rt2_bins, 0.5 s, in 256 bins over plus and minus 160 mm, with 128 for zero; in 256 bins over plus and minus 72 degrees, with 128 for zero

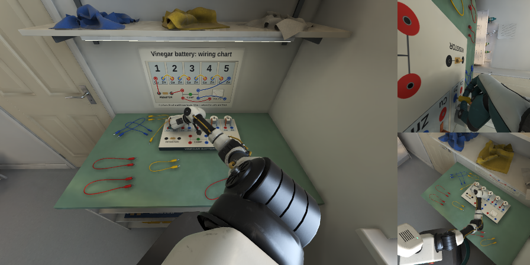R 588 -469 904, 70 -25 -66, 34 94 0, 0, tips 16 36 106, 18 57 108, 6 45 63, -10 43 56, -22 42 51. Base. Head -50 45. Camera 48 -67 1504, 44 -54 -71, -77 -64 1

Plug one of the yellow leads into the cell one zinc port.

0 127 128 121 128 128 128 255 128 128 128 128 128 128 128 128 128 128 128 128 128 128 128 128 128 128 128 128
